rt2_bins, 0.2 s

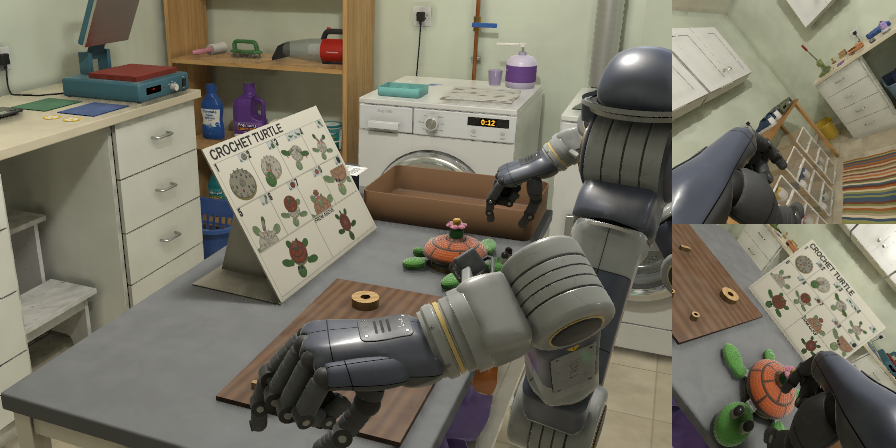R 420 -188 110, 19 0 -98, 83 53 16, 27, tips 15 18 124, 15 76 126, 7 43 74, -10 40 65, -21 39 60. L 179 679 225, 36 34 -87, -64 -59 -50, 27, tips 15 -18 124, 15 -76 125, 7 -44 74, -10 -40 66, -21 -39 60. Base. Camera -176 1064 597, 59 -73 -35, -78 -63 0

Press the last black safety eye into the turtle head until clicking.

0 134 118 143 124 110 140 182 128 128 128 128 128 128 128 128 128 128 128 128 128 128 128 128 128 128 128 128 128 183 128 128 128 128 128 128 128 128 128 128 128 128 128 128 128 128 128 128
